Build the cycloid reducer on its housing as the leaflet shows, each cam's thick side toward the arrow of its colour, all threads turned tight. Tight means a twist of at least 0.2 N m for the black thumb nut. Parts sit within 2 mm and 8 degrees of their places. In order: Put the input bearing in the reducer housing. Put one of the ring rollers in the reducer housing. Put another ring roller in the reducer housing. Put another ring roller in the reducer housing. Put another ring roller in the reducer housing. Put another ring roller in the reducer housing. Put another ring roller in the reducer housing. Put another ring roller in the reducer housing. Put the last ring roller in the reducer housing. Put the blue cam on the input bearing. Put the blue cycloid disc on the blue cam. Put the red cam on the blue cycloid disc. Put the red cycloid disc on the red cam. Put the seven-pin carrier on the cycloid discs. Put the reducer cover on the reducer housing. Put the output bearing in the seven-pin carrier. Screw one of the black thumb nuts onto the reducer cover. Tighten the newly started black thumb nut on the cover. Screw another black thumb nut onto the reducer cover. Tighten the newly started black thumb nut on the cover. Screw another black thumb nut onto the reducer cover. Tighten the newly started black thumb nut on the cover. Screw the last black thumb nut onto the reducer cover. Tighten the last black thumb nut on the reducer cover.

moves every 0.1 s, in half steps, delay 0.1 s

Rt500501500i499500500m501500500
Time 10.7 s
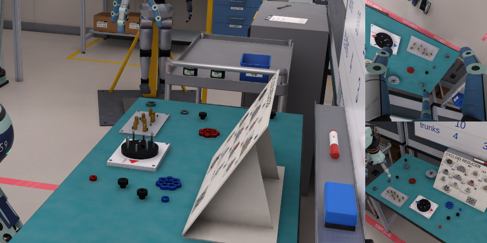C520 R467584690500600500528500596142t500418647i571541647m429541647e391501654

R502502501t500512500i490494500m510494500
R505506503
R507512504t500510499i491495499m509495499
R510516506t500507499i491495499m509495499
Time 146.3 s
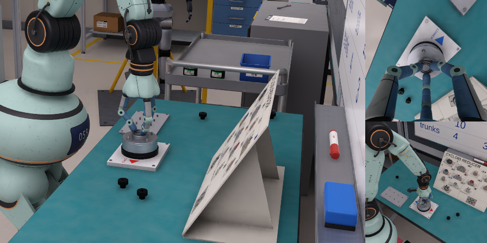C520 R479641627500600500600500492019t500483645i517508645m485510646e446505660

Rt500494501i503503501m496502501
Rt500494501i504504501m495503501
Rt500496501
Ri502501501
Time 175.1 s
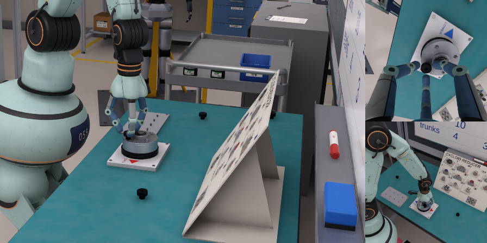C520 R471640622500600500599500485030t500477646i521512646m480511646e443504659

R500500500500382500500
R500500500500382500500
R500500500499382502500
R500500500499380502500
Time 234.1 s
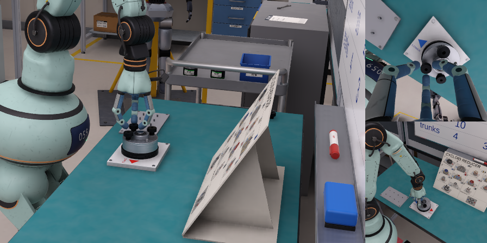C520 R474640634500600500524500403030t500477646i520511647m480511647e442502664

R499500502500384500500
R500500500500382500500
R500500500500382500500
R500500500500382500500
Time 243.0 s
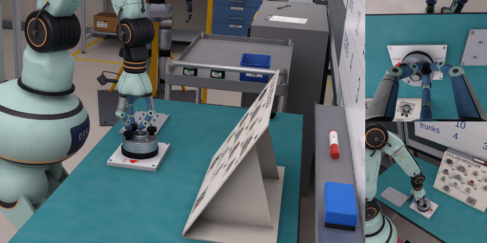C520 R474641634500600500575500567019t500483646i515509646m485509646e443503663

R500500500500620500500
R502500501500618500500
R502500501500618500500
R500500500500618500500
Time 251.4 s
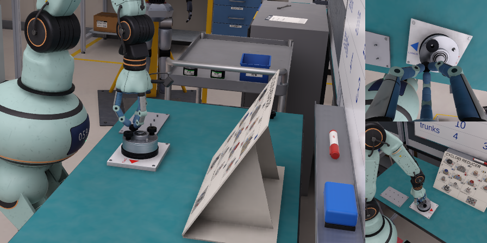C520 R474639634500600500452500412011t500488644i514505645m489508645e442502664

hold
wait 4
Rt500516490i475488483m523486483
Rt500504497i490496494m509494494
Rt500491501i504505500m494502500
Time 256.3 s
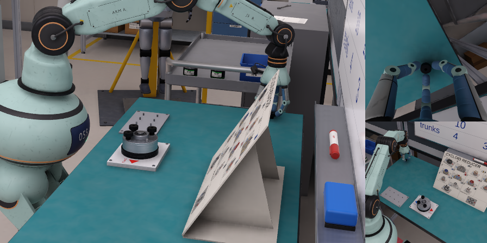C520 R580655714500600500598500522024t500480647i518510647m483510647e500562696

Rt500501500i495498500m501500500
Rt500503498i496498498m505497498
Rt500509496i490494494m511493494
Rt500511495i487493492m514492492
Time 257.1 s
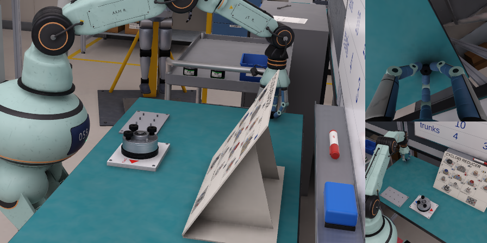C520 R580655714500600500598500522019t500482646i515509646m485508646e500562696

R467456466500488500500
R443456443500474500500
R423462423500462500500t500511495i488493494
R413472412499456502500t500512494i486492492m515492491
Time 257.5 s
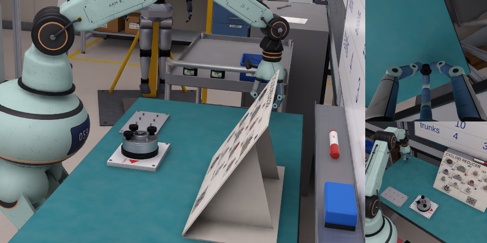C520 R573647707501600500595499531019t500482646i515508646m485508646e495547692

R407478407499452502500t500514493i485491491m517491490
R405482406499450502500i484490490m517490490
R405482406499450502500
R407484407499452502500
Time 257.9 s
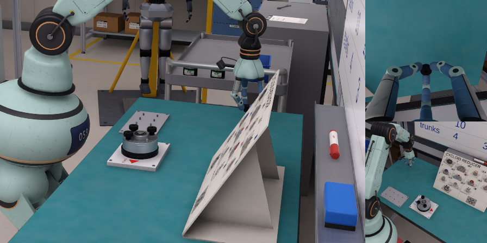C520 R553642687501600500578499562018t500483646i515508646m485509646e482527681

R407484407499450502500
R407482407499450502500
R408482405499452502500
R406484404498452503500
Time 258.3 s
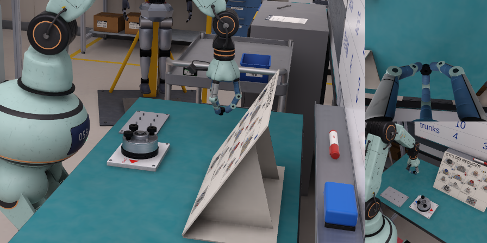C520 R532638667501600501550498587018t500483646i515508646m485508646e469515672

R406484404496450502500
R408482405497450501500
R407482407499450502500
R407484407499450502500
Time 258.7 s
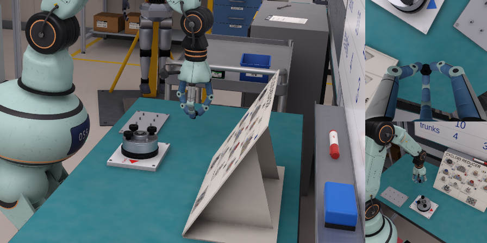C520 R511635647501600501515499599018t500483646i515508646m485508646e456508666

R410490406499450502500
R415496412496452502500
R431508428496452502500
R449520446499452502500
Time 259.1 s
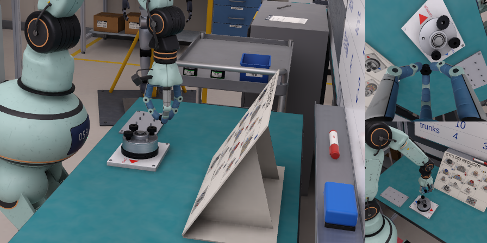C520 R492633628501600501479499598018t500483646i515508646m485508646e447504662

R471528466499464502500
R489528484497478501500
R496518495499488502500
hold
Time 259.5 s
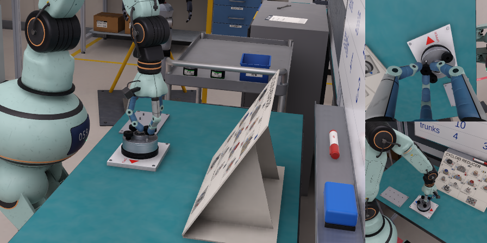C520 R484638620500600501453499588018t500483646i515508646m485508646e448506657

hold
hold
hold
R500502500498502499500
R500504500500504500500
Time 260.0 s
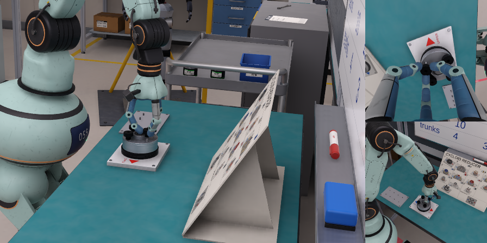C520 R484638619500600501451499587018t500483646i515508646m485508646e448506657

R500506500500504500500
R500508500
R500508500
R500508500
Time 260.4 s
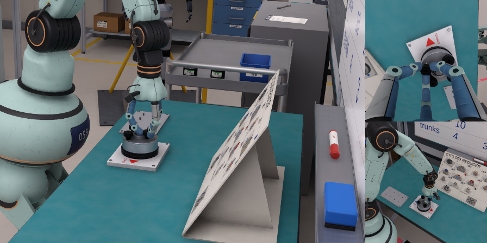C520 R484640619500600500453500588018t500483646i515508646m485508646e449507656

R500506500
hold
hold
R500502500500550500500
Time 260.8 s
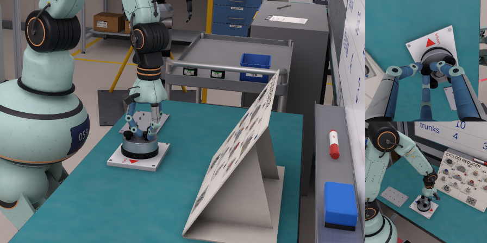C520 R484641619500600500453500588018t500483646i515508646m485508646e450507655

R500502500500600500500
R500502500500618500500
R500502500502620501500
R500502500502620501500
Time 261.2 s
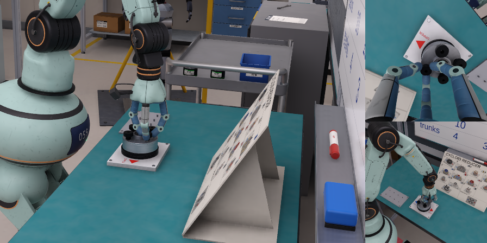C520 R484641619500600500522500598018t500483646i515508646m485509646e450507655

R500502500500618500500
R500502500500620500500
R500502500500618500500
R500502500500618500500
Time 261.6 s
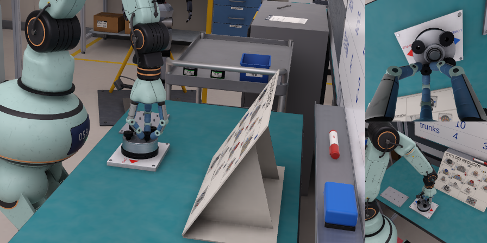C520 R484641619500600500590500544018t500483646i515508646m485509646e450507655

R500502500501620498500
R500502500501618498500
R500502500500620500500
R500502500500618500500
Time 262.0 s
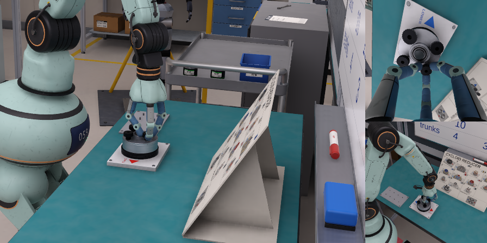C520 R484641619500600500585500447018t500483646i515508646m485509646e450507655

R500502500500618500500
R500502500500618500500
R500500500500620500500
R500502500500618500500
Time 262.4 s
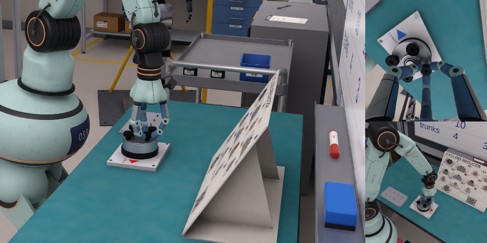C520 R484641619500600500523500403018t500483646i516508646m485509646e450507655

R500502500500620500500
R500500500500618500500
R500500500498618499500
R500502500498620499500
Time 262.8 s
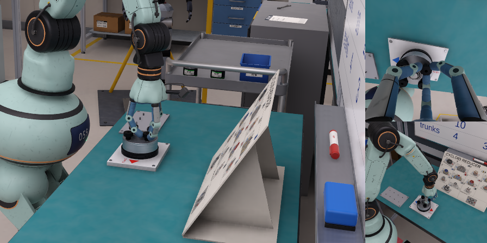C520 R484641619499600500439500421018t500483646i516508646m485509646e450507655

R500500500500620500500
R500500500500618500500i483492491m515488491
R500502500500620500500t500510495i487494493m512491493
R500500500500618500500t500504498i496497498m504497498
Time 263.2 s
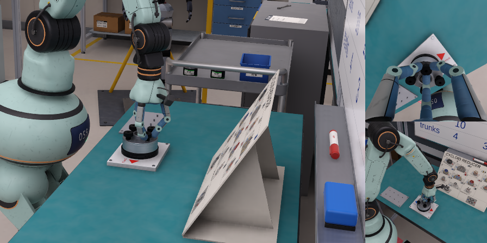C520 R484641619499600500400499500018t500483646i516508646m486509646e450507655

R500498500500602500500t500499500i501500500m499501500
R500494500500518500500t500497500i503501500m498502500
R500492500500430500500t500497500i503502500m497502500
R500494500500390500500
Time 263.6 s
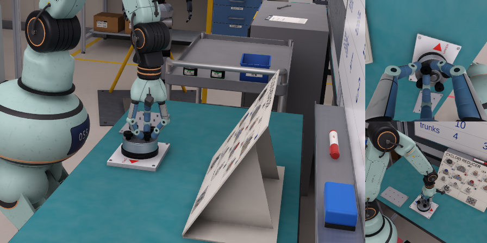C520 R484640619499600501407499537024t500480646i518509646m484510646e450507655

R500498500500380500500m498501500
R501500498500382500500t500499500i501501500m498501500
R500500500500382500500t500499500i500501500m498500500
R500500500500380500500t500499500i500501500
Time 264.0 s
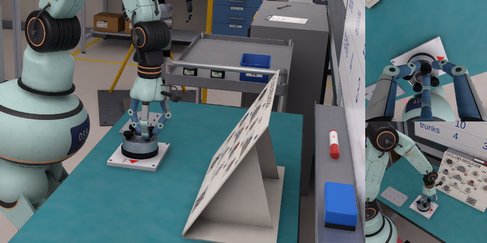C520 R484640619499600500413499451028t500478646i520510646m481512646e449507656

R500500500500380500500t500499500
R500500500500380500500
R500500500500382500500
R500500500500382500500
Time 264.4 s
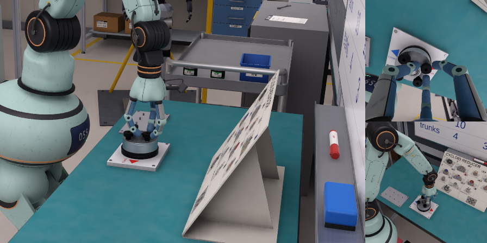C520 R484640619500600499485499401030t500477646i520511646m480511646e449507656

R500500500500382500500
R500500500500382500500
R500500500500382500500
R500500500500380500500
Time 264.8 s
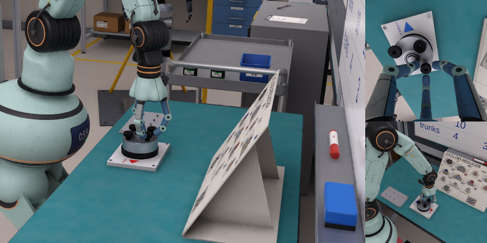C520 R484640619500600499567499426030t500477646i520511646m480511646e449507656

R500500500500380500500
R500500500499384502500
R500502500499382502500
R500502500500382500500
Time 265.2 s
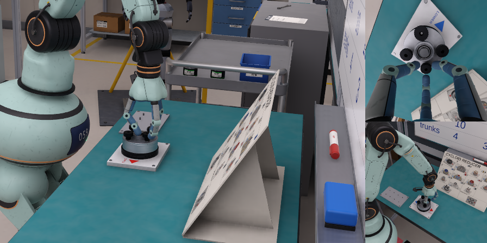C520 R484640619501600500600499506030t500477646i520511646m480511646e449507656

R500500500500380500500
R500498500499382502500
R500500500499380502500
R500500500500382500500
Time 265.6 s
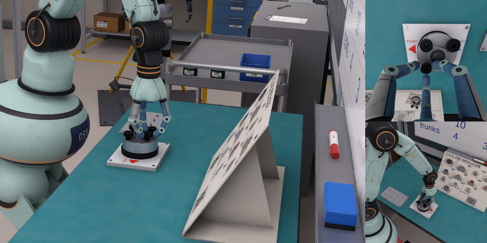C520 R484640619500600500557500582030t500477646i520511646m480511646e449507656

R500500500500382500500
R500502500500382500500
R500506500500388500500t500504500i496498500m504498500
R500506500500430500500
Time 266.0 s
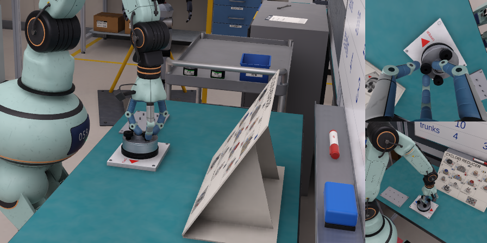C520 R484640619500600501472499596029t500477646i520511646m480511646e449507656

R500504500t500504500m504498500
Rt500504500i496498500m504498500
R500502500t500501500i499500500m501500500
Rt500505498i493496497m507496497
Rt500510495i486492492m513492492
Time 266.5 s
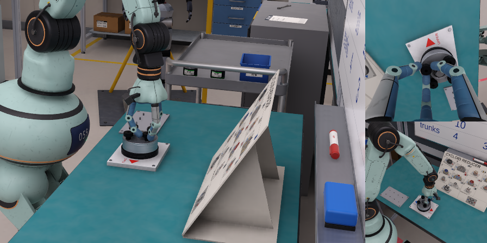C520 R484641619500600500453499588022t500481647i517510647m484510647e450507655

R500502500500508500500t500513493i482490489m517489489
R500500500500550500500i483491490m516490490
R500500500500594500500m516491491
R500500500500614500500i484491491
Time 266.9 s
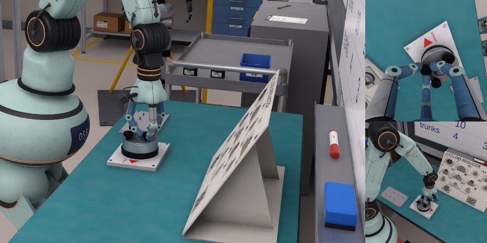C520 R484641619500600500488500599019t500482646i515508646m485509646e450507655

R500500500500620500500
R500500500500618500500
R500500500500618500500
R500500500500620500500
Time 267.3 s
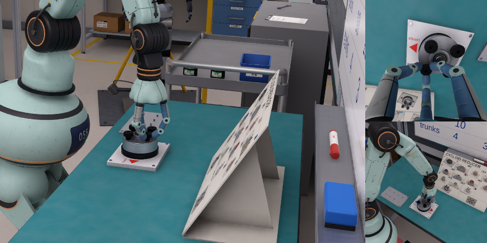C520 R484641619500600500561500579019t500482646i515508646m485509646e450507655

R500500500500620500500
R500500500500618500500
R500500500500618500500
R500500500500620500500m515490491
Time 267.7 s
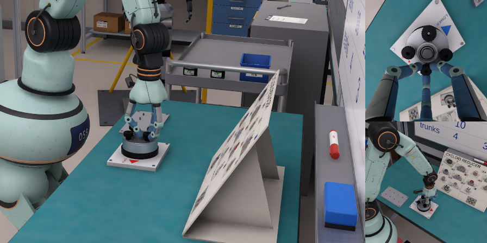C520 R484641619500600500600500490019t500482646i515508646m485509646e450507655

R500500500500618500500
R500500500500620500500
R500500500498620499500
R500500500498618499500
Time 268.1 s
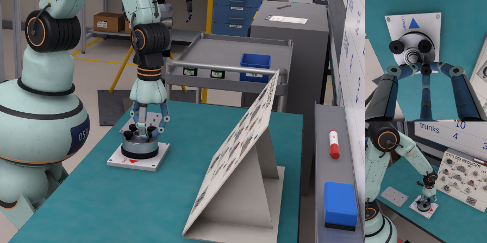C520 R484641619499600500563500422019t500482645i515509646m485509646e450507655

R500500500501618498500
R500500500501620498500
R500500500500620500500
R500500500500618500500
